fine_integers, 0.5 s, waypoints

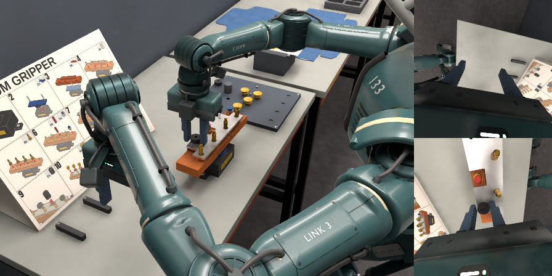R 472 58 99, 0 0 -100, -100 -3 0, 30. L 435 362 172, 1 1 -100, 100 -2 1, 76. Base. Camera 76 758 699, 37 -71 -60, -89 -46 0
47210,5787,9895,22571,-21806,-20,3003,43489,36182,17152,-22419,-21970,-293,7590,0,0,0

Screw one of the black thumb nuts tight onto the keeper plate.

47270,5795,9917,30950,-5270,-69,3002,43500,36189,17142,-22445,-22003,-282,7590,44,-14,0
